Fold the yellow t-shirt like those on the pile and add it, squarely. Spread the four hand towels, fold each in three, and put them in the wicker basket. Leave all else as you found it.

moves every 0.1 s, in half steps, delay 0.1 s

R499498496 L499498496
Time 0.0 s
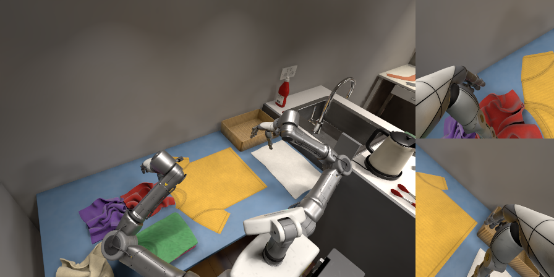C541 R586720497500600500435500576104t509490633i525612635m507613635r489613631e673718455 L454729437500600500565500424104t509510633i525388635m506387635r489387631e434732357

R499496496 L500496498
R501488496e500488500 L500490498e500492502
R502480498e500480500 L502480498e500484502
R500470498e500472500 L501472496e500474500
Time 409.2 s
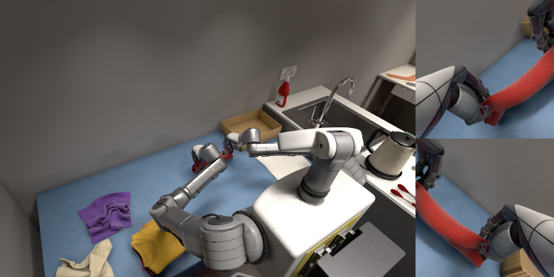C541 R545747510492599510438487577005t517543633i525564635m507565636r488560631e652697462 L505747485494599511542512410008t517459633i525436635m507434636r489439632e475712379

R473462545503488504500t502521491i498485495 L480462529504498501500t502479491
R475464544503488504500t502521491m499491496 L482466529504496501500t502479491m499510496
R473466547503488504500t502521491 L483466531504496501500t502479491
R473468547504488501500t502521491r500499500 L485470531504496501500t502479491
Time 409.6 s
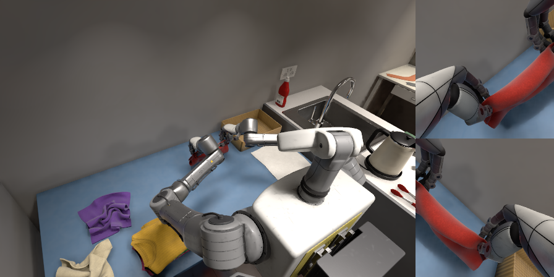C541 R539740520489599511432485571004t517543633i525564636m506564636r488559631e647690467 L501740492493599513544515412008t517459633i525436636m506434636r489440632e475708384

R476472538504490501500t502521491m500491496 L488474526504498501500t502478491
R482480527502494502500t502521491 L491482518504498501500t502478491
R492488511500496502500t502521491 L493488507t502478491i498515494r500502500
Rt502521491 Lt502478491
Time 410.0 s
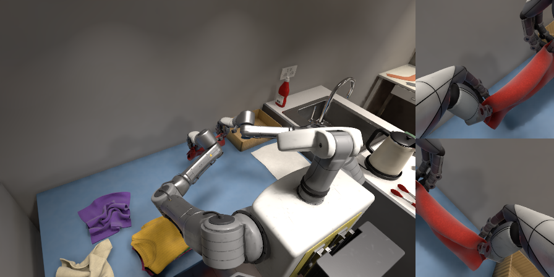C541 R535735528488599512427483567004t517543633i525564636m507564636r488558632e642685470 L498735498492599515545517413008t517459633i525435636m506434636r489440632e476704388

Rt502521491 Lt502478491
Rt502521491 Lt502478491
R500498498t502521491 Lt502478491
Rt502521491 Lt502478491
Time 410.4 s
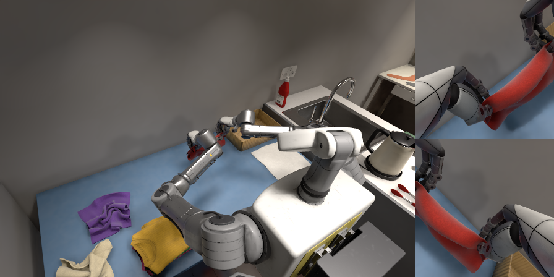C541 R535735528487599512427483566004t517543633i525564636m507564636r488558632e642685470 L498735498491598515545517413008t517459633i525436635m506434636r489440632e476704388

R500496498t502521491 L500496498t502478491
R499486496t502521491e494488501 L499486496t502478491e499482506
R499470496t502521491e494472501 L499470496t502478491e499466504
R499456496t502521491e494458501 L499456496t502478491e501454504
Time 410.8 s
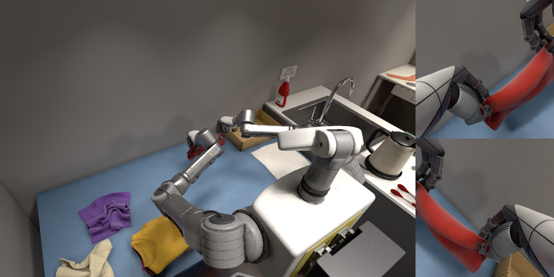C541 R535733528487599511427483566004t517543633i525564636m507564636r488558632e642684471 L498733498491598515546517413008t517459633i525436635m506434636r489440632e476703388

R499446496t502521491e494452503 L501446496t502478491e503450506
R499440496t502521491e494450503 L499442496t502478491e503450508
R500448498t502521491e494452503 L500448498t502478491e503452506
R500454498t502521491e494456501 L500454498t502478491e503454506
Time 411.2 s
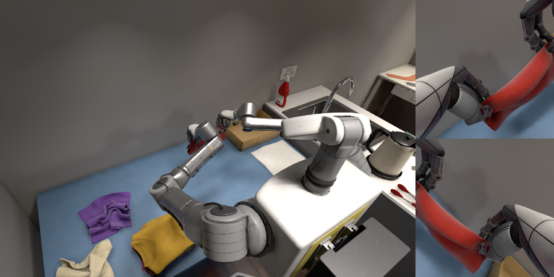C541 R535722528487598512427483566004t517543633i525564636m507564636r488558632e642674471 L498722498491598515546517413008t517459633i525436635m506434636r489440632e475693388

R500454498t502521491e494458501 L500454498t502478491e503456504
R499456496t502521491e494460501 L499456496t502478491e505458503
R499456496t502521491e494458501 L499456496t502478491e505456503
R499456496t502521491e494458501 L499458496t502478491e505454503
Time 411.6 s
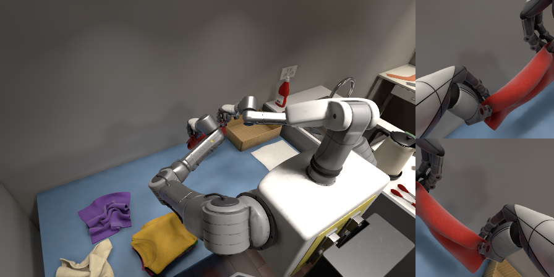C541 R535713528487599511427483566004t517543633i525564636m507564636r488558632e642665471 L498713498491598515545517413008t517459633i525436635m506434636r489440632e475684388

R499462496t502521491e494462499 L499464496t502478491e505456503
R499478496t502521491e492476499 L499478496t502478491e504470501
Rt502521491e494492499 Lt502478491
Rt502521491 Lt502478491
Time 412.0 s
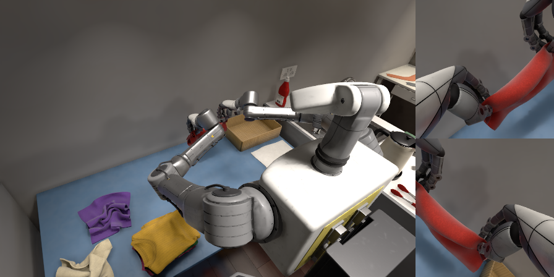C541 R535707528487599512427483566004t517543633i525564636m507564636r488558632e642657471 L498707498491598515546517413008t517459633i525436635m506434636r489440632e476676388

Rt502521491 Lt502478491
Rt502521491 Lt502478491
Rt502521491 Lt502478491
Rt502521491 Lt502478491
Rt502521491 Lt502478491
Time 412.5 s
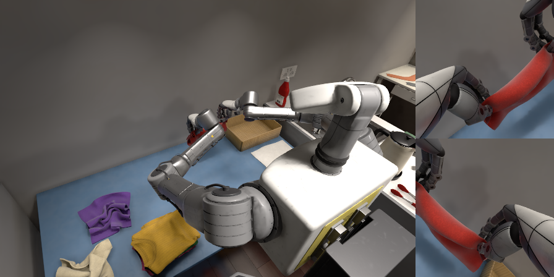C541 R535707528487598512427483566004t517543633i525564636m507564636r488558632e642657470 L498707498491598515545517413008t517459633i525436635m506434636r489440632e476676388

Rt502521491 Lt502478491
Rt502521491 Lt502478491
Rt502521491 Lt502478491 B502495499
Rt502521491 Lt502478491 B505486496
Rt502521491 Lt502478491 B509474493
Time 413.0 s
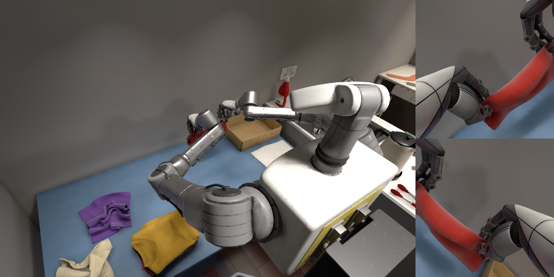C541 R535707528487599512427483566004t517543633i525563636m507564636r488558632e642657471 L498707498492598515545517413008t517459633i525436635m506434636r489440632e476676389

Rt502521491 Lt502478491 B512464490
Rt502521491 Lt502478491 B515455487
Rt502521491 Lt502478491 B517448485
Rt502521491 Lt502478491 B519442484
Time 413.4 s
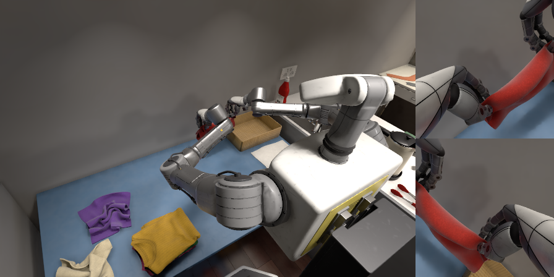C541 R550707541488599512429483569004t517543633i525563636m507564636r488558632e656657481 L512708512492598516543517411007t517459633i525436635m506434636r489440632e488676403

Rt502521491r500499500 Lt502478491 B520439483
Rt502521491 Lt502478491 B520438482
Rt502521491 Lt502479491 B520440482
Rt502521491 Lt502479491 B519444484
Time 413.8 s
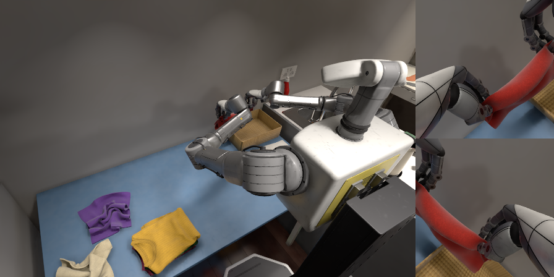C541 R578708563488599513433483572004t517543633i526563636m507564636r488558632e680657497 L539708535493598516539517409007t517458633i525436635m506434636r489440632e508676427

Rt502521491 Lt502479491 B517449486
Rt502521491 Lt502479491 B514457488
Rt502521491 Lt502479491 B511467490
Rt502522491 Lt502479491 B507478493
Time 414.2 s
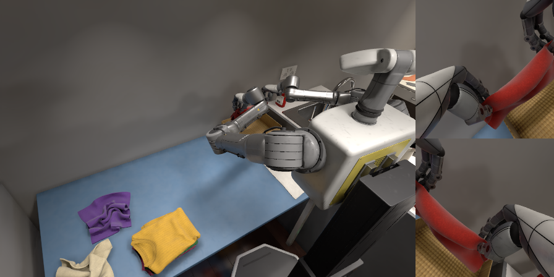C541 R605708582488599513436483575004t517543633i526563636m507564636r488558632e705657511 L565708556493598516534517408007t517458633i525436635m506434636r489440632e530676450

Rt502522491 Lt502479491 B504489496
Rt502522491m499490496 Lt502479491
Rt502522491i497485494 Lt502479491
Rt502522491 Lt502479491
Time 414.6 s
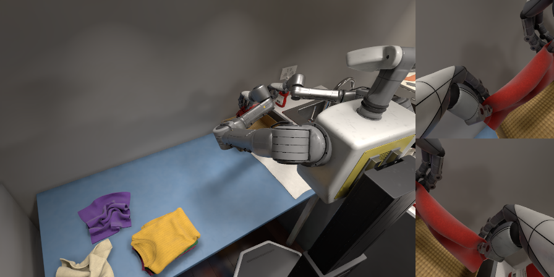C541 R610707584489598513437483575004t517543633i526563636m507564636r488558632e708657513 L569707559493598516534517407007t517458633i525436635m506434636r489440632e532676453

Rt502522491 Lt502479491
Rt502522491r500498500 Lt502479491
Rt502522490 Lt502479491
Rt502522490 Lt502479491
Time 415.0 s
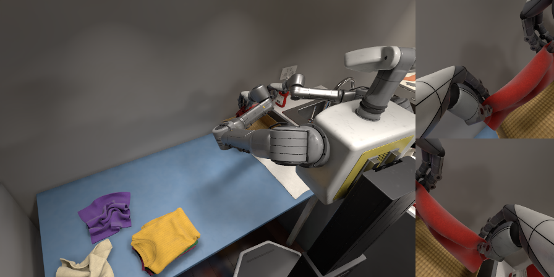C541 R610708585489599513437483575004t517543633i525564636m506564636r488558632e708657513 L570708560494598516533517407007t517458633i525436635m506434636r489440632e533676454

Rt502522490 Lt502479491
Rt502522491 Lt502479491
Rt502522491 Lt502479491
Rt502522491 Lt502479491
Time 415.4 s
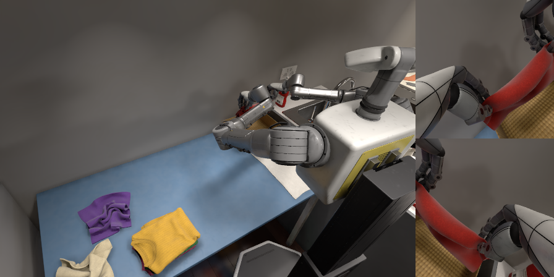C541 R610707584489599513437483575004t517544633i525564636m506564636r488557632e708657513 L569707559494598516534517407007t517458633i525436635m506434636r489440632e533676453

Rt502522490e495482509 Lt502479491
Rt502522490i497484494e497454519 Lt502479491
Rt502522490e497438523 Lt502479491
Rt502522490e495436521 Lt502479491
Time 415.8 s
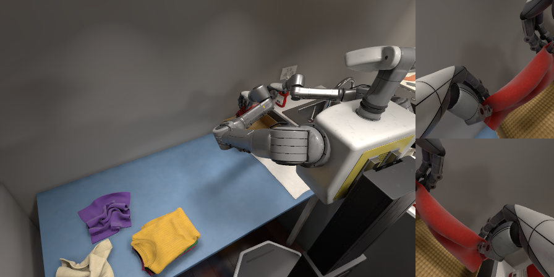C541 R610708584489599513437483575004t517544633i525564636m506564636r488557632e709653515 L570708560494598516534517407007t517458633i525436635m506434636r489440632e533676453

Rt502522491e491438520 Lt502479491
Rt502522491e487440518 Lt502479491
Rt502522490m500490496e482444517 Lt502479491
Rt502522490e484454513 Lt502479491
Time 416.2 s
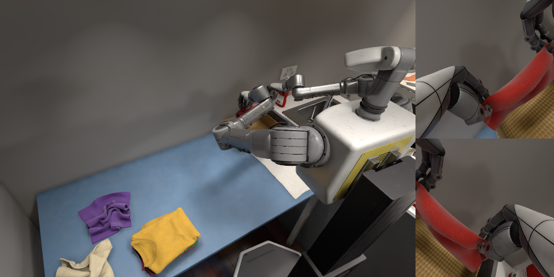C541 R610708584489598513437483575004t517543633i525563636m506564636r488557632e708637519 L570707560494598516534517407007t517458633i525436635m506434636r489440632e533676453

Rt502522490 Lt502479491
Rt502522490 Lt502479491
Rt502522491 Lt502479491
Rt502522491 Lt502479491
Rt502523491 Lt502479491
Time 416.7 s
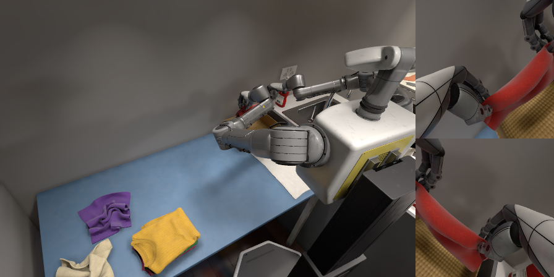C541 R610707584489599513437483575004t517543633i525563636m507564636r488557632e707634520 L570708560494598516534517407007t517458633i525436635m506434636r489440632e533676453

R498500498t502523490 L498500498t502479491
R495508505t502523490m499489495 L495508505500502500500t502479491
R492520511500498500500t502523490 L492520511t502479491
R489532520t502523490 L487532520502504500500t502479491
R486542525502496500500t502523490 L484542527502506498500t502479491
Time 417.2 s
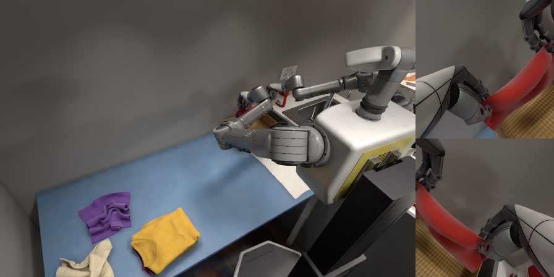C541 R609710586489599513436483575004t517544634i525564636m507564636r488557632e705635520 L569710561494599516533517407007t517458633i525436635m506435636r489441632e533676454

R486546525t502523490 L484546525t502479491
R487546520t502523490 L487546522502504500500t502479491
R490546516t502523490 L491546518t502479491
R492546513t502523490 L490546514t502479491
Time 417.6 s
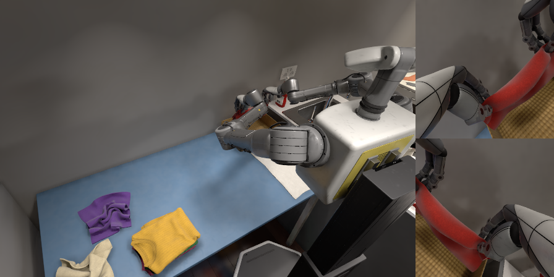C541 R606720592489599513435483574004t517544634i525564636m506564636r488557632e698642521 L566720567495599516530517406007t517458633i525436635m506435636r489441632e536677454

R492546513t502523490 L492546511t502479491
R492548511t502523490 L492548511t502479491
R491546509t502523490 L493548509t502479491e528500512
R493544507t502523490 L495544507t502479491
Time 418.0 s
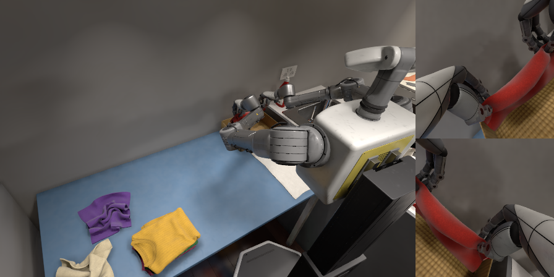C541 R605730595489599513435483574004t517544634i525564636m506564636r488557632e692650520 L564730571495598517530517406007t517458633i525436635m506435636r489441632e541678455

R497536505t502523490 L494534503t502479491
R498524500t502523490 L498524498t502479491
R499510496t502523490 L497510496t502479491
Rt502523490 L499500496500500500500t502479491
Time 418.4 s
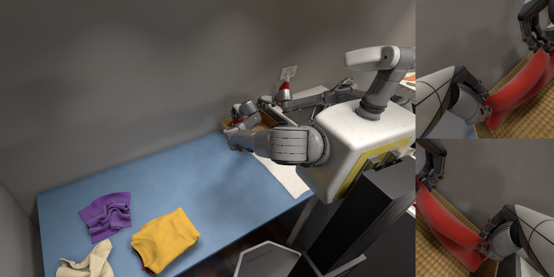C541 R604739597489599513435483574004t517544634i525564636m506564636r488557632e687657518 L563739572495598517530518406007t517458633i525436635m506435636r489441632e545679456

Rt502523490 Lt502479491
R499498496t502523490 Lt502479491
Rt502523490 Lt502479491
Rt502523490 Lt502479491
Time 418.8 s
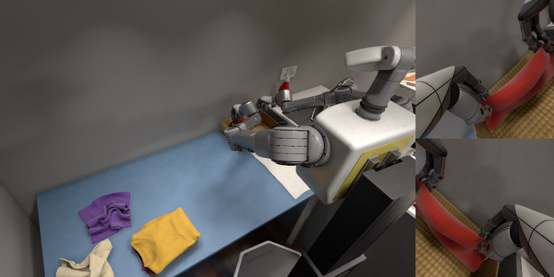C541 R604739597489598513435483574004t517544634i525564636m506564636r488557632e687657518 L563739572495598516530517406007t517458633i525436635m506435636r489441632e546679456

Rt502523490 Lt502479491
Rt502523490 Lt502479491
R500500498t502523490 L498502498t502479491
R496508503t502523490 L496508501t502479491
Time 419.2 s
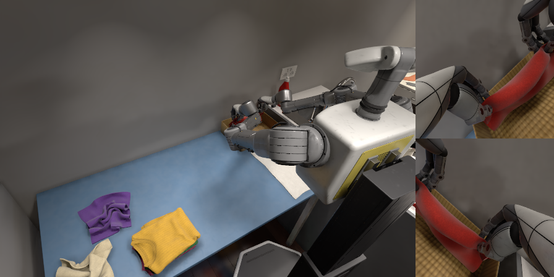C541 R604739597489598513435483574004t517544634i525564636m506564636r488557632e687657518 L563739572495598517530517406007t517458633i525436635m506435636r489441632e546679456

R495516505t502523490 L495516505t502479491
R495524505500498502500t502523490 L495524505t502479491
R498526500t502523490 L498526500t502479491
R501526494500500500500t502523490 L501524494t502479491
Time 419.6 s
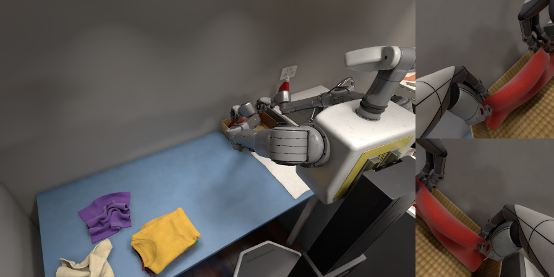C541 R603743599488598513435483574004t517544634i525564636m506564636r488557632e683659518 L563743574495599516530517406007t517458633i525436635m506435636r489441632e549679457

R506524487t502523490 L504522487500500500500t502479491
R509522480498500498500t502523490 L507524481498500498500t502479491
R508522476498500498500t502523490 L511522478t502479491
R508520476498500498500t502523490 L511520478498500500500t502479491
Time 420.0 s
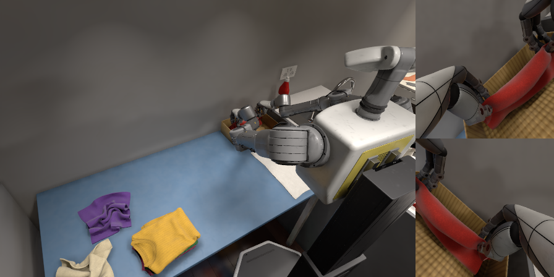C541 R604749597489599512434483574004t517544634i525564636m506564636r488557632e682663516 L564749572495599515530516406007t517458633i525436635m506435636r489441632e552681457

R510522474497500496500t502523490 L510520476498500500500t502479491
R512520476t502523490 L512520476496498499500t502479491
R514520473497500496500t502523490 L512520474495496497500t502479491
R514520473t502523490 L514520475496496499500t502478491
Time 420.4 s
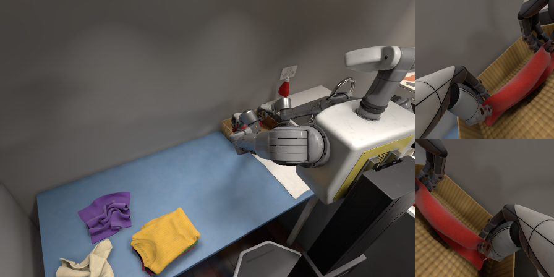C541 R606754593490599511434486574004t517544634i525564636m506564636r488557632e684666515 L566754568495599513531514406007t517458633i525436635m506435636r489441632e553684454

R512520476498500498500t502523490e498502498 L512520476496498499500t502478491
R512518476495500497500t502523490e496500501 L510518476496500499500t502478491
R511516478495500497500t502523490e496502501 L508516476496500499500t502478491
R508516476495500497500t502523490 L509516478496500499500t502478491
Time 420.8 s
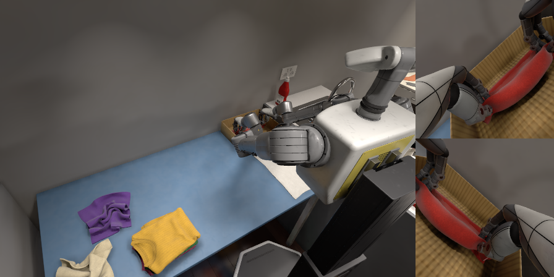C541 R610759588493599508434489574004t517543634i525563636m506564636r488557632e687667513 L569759563496599510533511406007t517459633i525436635m506435636r489441632e554687452

R509516478495500497500t502523490 L511516480495500497500t502478491
R511516480495500497500t502523490 L509514480495500497500t502478491
R509514482497500496500t502523490 L507512483496500499500t502478491
R506510485497500496500t502523490 L506508487496500499500t502478491
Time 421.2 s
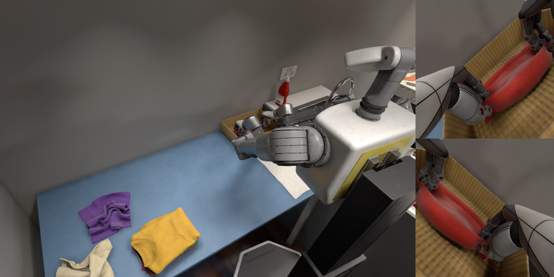C541 R612762585494600505434493574004t517543634i525563636m506564636r488557632e688668513 L571762560498600507533507406007t517459633i525436635m506435636r489441632e555688451

R502504489t502523490 L502504489t502478491
Rt502523490 Lt502478491
Rt502523490 L499498496t502478491
Rt502523490 Lt502478491
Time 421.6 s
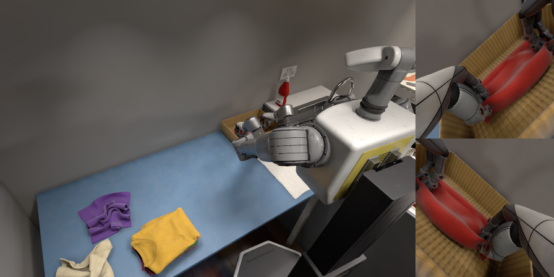C541 R613764583496600504433494574004t517543634i525563636m506564636r488557632e688668513 L572764558498600505534505406007t517459633i525436635m506435636r489441632e555689450

Rt502523490 Lt502478491
Rt502523490r500499499 Lt502478491
Rt502517493i498487495m500492496r500500499 Lt502479491i498514495
R501500494t500505498i499494498m500496498r500504500 L499496494t502479492
Rt499493500i500502499m500502499r500510500 L501496492t501485495i499510497m500506498r500499499e499494506
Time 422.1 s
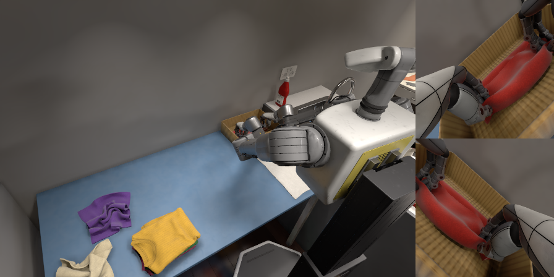C541 R613764583496600504433494574005t517542634i525563636m507564636r488557631e688668513 L572764558498600505534505406007t517459633i524436635m506435636r489441632e556689450

R503498491500500498500t499496500i500499499m500499499r500506500 L501498492t500496499i500504499m500502499r500496499e499494506
R501496494498500498500t499494500i500503500m500502499r500506500 L499498494498500500500t499507501i500496500m501497500r500490500
R501496494 L499496494t499504501i500499500m501500499r500495500
R501496496498500498500t499494500i500506500m500506500r500505500 L499494494498500498500t499507501i500496500m501498499r500494500
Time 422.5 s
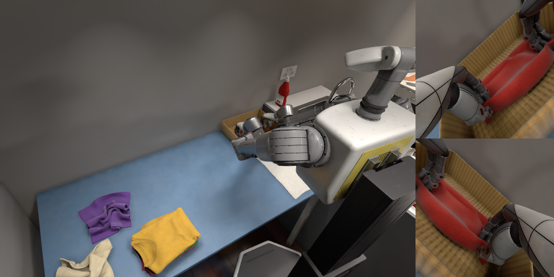C541 R613764583497600503433496574015t516534634i525565635m507565635r488566631e688667513 L573764558498600504534504406015t516465634i525433636m507433636r489433631e555688450

R501498494t500498500i500502500m500503500r500502500 L499496494t500503500i500499500m500500499r500499500
R499496496498500498500t499497500i500504500m500504500r500505500 L499496494498500498500t499506500i500496500m500496500r500496500
R501496496497500496500t500499500i500502500r500503500 L499496496496500499500t500501500i500500499m500499500r500499500
R499494496t499496500i500505500m500505500r500506500 Lt500502500i500497500m500497500r500497500
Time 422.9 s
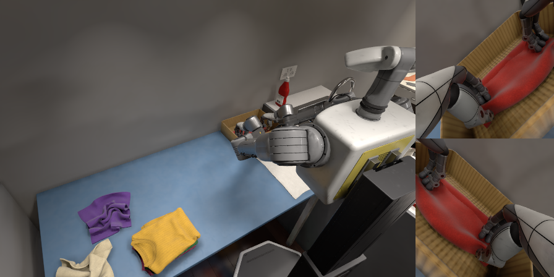C541 R613764582498600501433497575022t515531634i525569635m507569635r488570631e688666514 L573764557499600503534503406022t515469635i525431636m507431635r489431631e554688450

R499496496497500496500t500499500i500502500m500502501r500501500 L499496496496500499500t500499500i500499500m500499500r500499500
R499494496497500496500t499496500i500504500m500504501r500504500 L499492496t500503499i500495500m500496500r500495500
R497486496497500496500t500499500i500501500m500501500r500501500 L500486498496500499500t500500499i500499500m500499500r500499500
R497472496495500495500t499495500i500505500m500505500r500505500 L498472498494500499500t499504500i500496500m500496500r500496500
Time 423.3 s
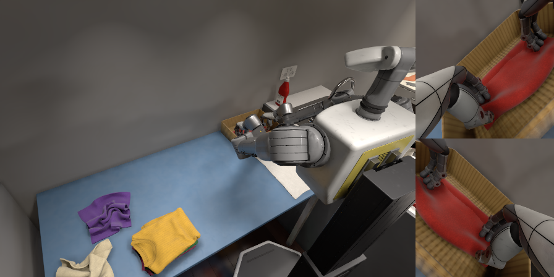C541 R613763582500600500433500575028t515528634i525573635m507573636r488574631e686663516 L573763557500600500534500406026t515471634i525428635m507428635r489427631e554687451

R498458498493500493500t500499500i500501500m500501500r500501500 L498456500491502497500t500501500i500499500m500499500r500499500
R498444500493500493500t499496500i500504500m500504500r500504500 L498446500491502495500t499505500i500495500m500495500r500495500
R497438496493500495500t500499500i500501500m500501500r500501500 L500438498491502497500t500501500i500499500m500499500r500499500
R500430490495498495500t499496500i500504500m500505500r500504500e496424523 L501430492491506497500t499504500i500496500m500496500r500496500
